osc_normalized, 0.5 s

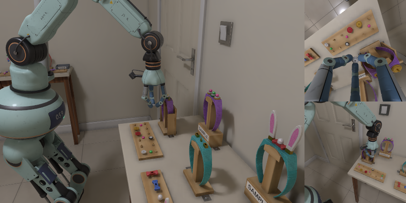R 525 -73 162, 1 0 -100, 67 74 0, 16, tips 0 -16 146, 14 8 146, -13 8 146. Base. Camera 596 -917 526, -8 92 -39, 100 9 -1

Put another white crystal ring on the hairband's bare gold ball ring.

[0.224, 0.511, 0.256, 0.000, 0.000, 0.000, 0.99, 0.000, 0.000, 0.000, 0.008, -0.001, -0.001, 0.001, 0.007, 0.005, 0.000, 0.000, 0.000]
